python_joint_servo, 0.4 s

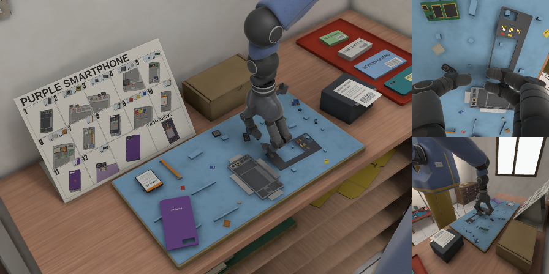R joints 106 26 -124 115 -59 3 -1, 649 -94 54, -3 1 -100, -100 6 3, 25, tips 0 -28 158, 15 19 160, -15 19 160. Torso joints 703. Camera -45 645 1034, 58 -45 -68, -67 -74 -8
arm.servo_j([1.846, 0.459, -2.170, 2.011, -1.038, 0.057, -0.025])
arm.gripper.move(0.025)
arm.move_thumb(0.000, -0.028, 0.158)
arm.move_index(0.015, 0.019, 0.160)
arm.move_middle(-0.015, 0.019, 0.160)
torso.move(0.703)

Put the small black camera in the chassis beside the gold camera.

arm.servo_j([1.853, 0.607, -2.195, 2.007, -1.061, 0.032, -0.179])
arm.gripper.move(0.015)
arm.move_thumb(0.000, -0.020, 0.159)
arm.move_index(0.015, 0.018, 0.160)
arm.move_middle(-0.015, 0.018, 0.160)
